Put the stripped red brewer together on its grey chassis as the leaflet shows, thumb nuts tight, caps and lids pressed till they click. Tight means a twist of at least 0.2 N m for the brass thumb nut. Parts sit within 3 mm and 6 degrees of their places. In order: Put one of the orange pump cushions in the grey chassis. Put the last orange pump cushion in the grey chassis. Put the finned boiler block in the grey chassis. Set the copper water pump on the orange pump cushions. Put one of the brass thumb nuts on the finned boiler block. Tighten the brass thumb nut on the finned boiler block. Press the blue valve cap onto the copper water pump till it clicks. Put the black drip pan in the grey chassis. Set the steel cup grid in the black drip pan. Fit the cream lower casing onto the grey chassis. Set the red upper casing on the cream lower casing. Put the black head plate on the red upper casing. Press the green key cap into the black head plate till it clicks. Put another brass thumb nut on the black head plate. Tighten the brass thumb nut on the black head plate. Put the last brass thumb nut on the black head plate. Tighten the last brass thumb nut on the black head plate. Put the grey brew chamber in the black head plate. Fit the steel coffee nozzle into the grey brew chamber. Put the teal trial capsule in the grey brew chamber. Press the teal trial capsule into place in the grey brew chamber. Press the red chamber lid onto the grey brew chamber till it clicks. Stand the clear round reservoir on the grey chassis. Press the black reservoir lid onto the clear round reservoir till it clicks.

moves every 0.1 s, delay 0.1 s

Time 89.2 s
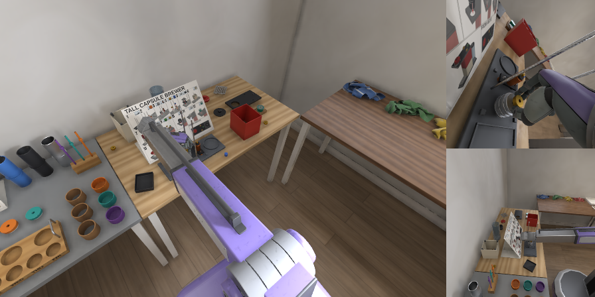C549 R455709427519596478597485518020t514530622i524564623m506565622r492528567l483530558e433658409

R501499501499511500500r500500496l500501499
hold
Rt504509497i499493499m500496499
Rt503506498i500496499m500497499
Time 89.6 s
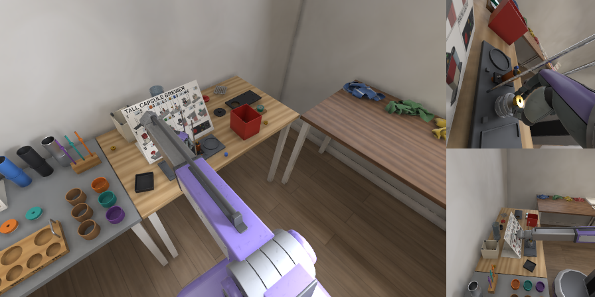C549 R455708427517595475598485509020t513530622i523564623m506565622r492528565l483531557e433659413

Rt501502500i500498500m500499500r500501500
R500499500500498500500t499500500i499500500m500500499r500500501
R500499499500487500500t500499500i499501500m500501500
R500499498500474500500i500501500
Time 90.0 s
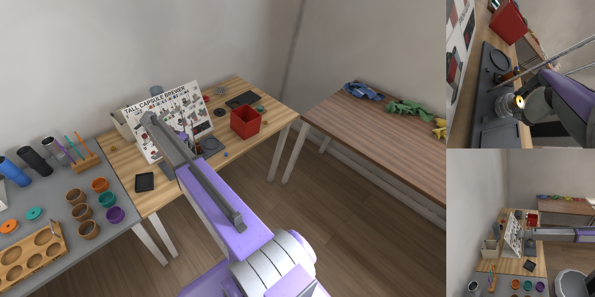C549 R455708427519595476598485516023t513528622i523565623m506567623r492529566l483531557e433658410

R500499497500462500500t500499500i500501500m500501500
R499499496500455500500t500498500i500503500m500503500
R500499496501451500500t500498500
R501499496501450500500i500503500m500501500r500500502l500500502
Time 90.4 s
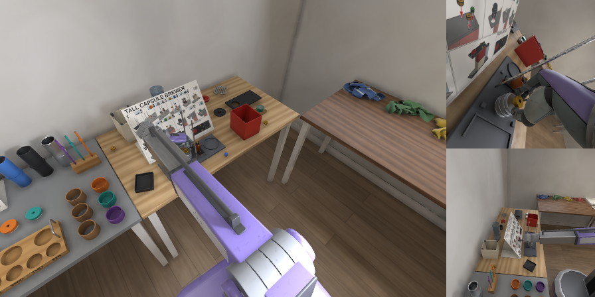C549 R455709427529595491570485570027t513526622i523568623m506570623r492528566l483531557e438658390

R502499495501450500500t501499500r500502505l500500504
R502499496501451501500t501500500r500501506l500500509
R502499496501450501500t501500500r500501503l500500505
R503499496501451501500r499501503l499501507
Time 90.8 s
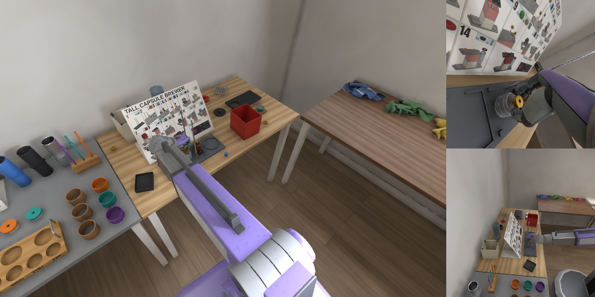C549 R455709426529595510515486598029t514526622i523569623m506569623r492530572l483531563e451657375

R503499496500456501500r499501503l499501506
R504499498500462501500r500501504
R504499499501469501500r500501503l500501504
R503499500501482502500l501501502
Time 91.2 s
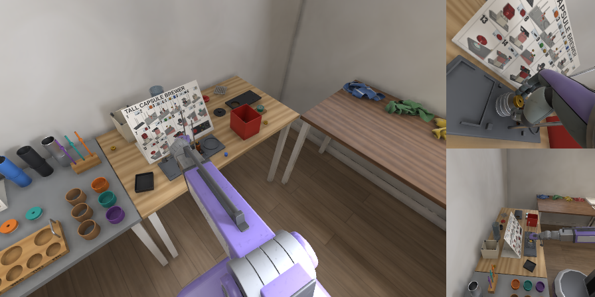C549 R455709426518595525451486586029t514526622i523569623m506569623r492531577l481532569e474656369

Rr500500501
R501499500500499501500
R501499500
hold
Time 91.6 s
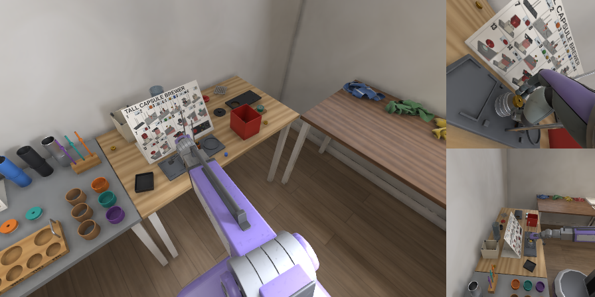C549 R455708426515595527447485583029t514526622i523569623m506569623r492531578l482533570e477656370

Rt501503500i500494500m500498500
Rt501505500i500493499m500496500
Rm500496500
R501499500500501500500t500504500i500498500m500496500
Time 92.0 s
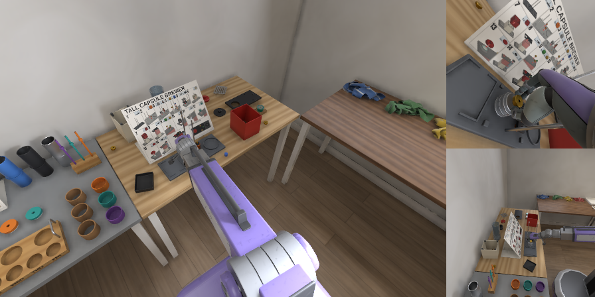C549 R455708426515595527447485583023t515528622i524566623m506567623r492531578l482533570e477656370

R501499499500505500500t500502500i500497500m500499500
R500500499500515500500t501507498i499495499m500498499r500499498l500499499
R499500500499527500500t501511496i499492498m500495498r500499496l501499496
R498500501500539500500t502511496i499491498m499493497r500499496l502499496
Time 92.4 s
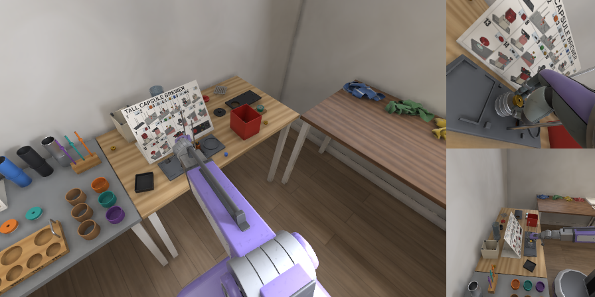C549 R455709426519595524460485591021t514530622i524566623m507567623r492531577l482532569e474656369

R498499502501547500500r500499496l502500496
R499499503501549499500r500499496l502500496
R499499503500549499500r500499496l501499496
R499499503500550499500i498493499m500497499r500499496l501499496
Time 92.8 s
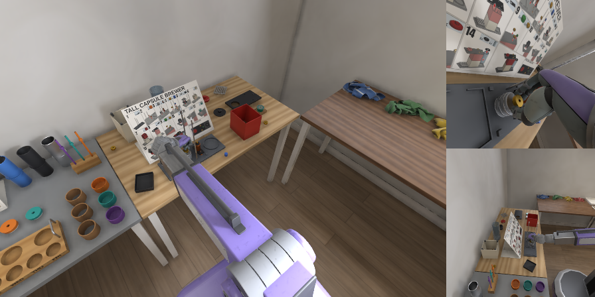C549 R455709426529596505534485593020t514529622i524564623m506565622r492530572l484531563e449657377

R500499503500550499500t504512497i498494499r500499496l500499496
R500499503499550499500t504512496r500499496
R501499503499549500500r500499496l500500498
R502499503499549500500r500500496l500501498
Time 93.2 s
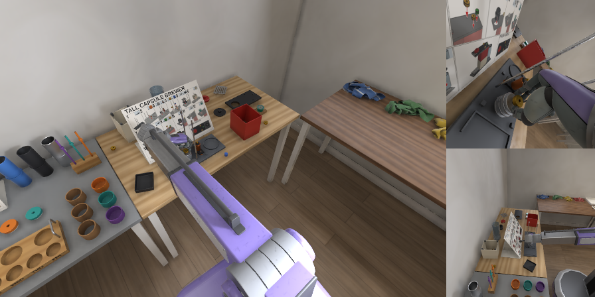C549 R455709426525596484587485546020t514529622i524564623m506565622r492528568l483530558e435658398

R502499502499543499500
R501499502499526499500
R501499501499509500500m500496499r500500497
hold
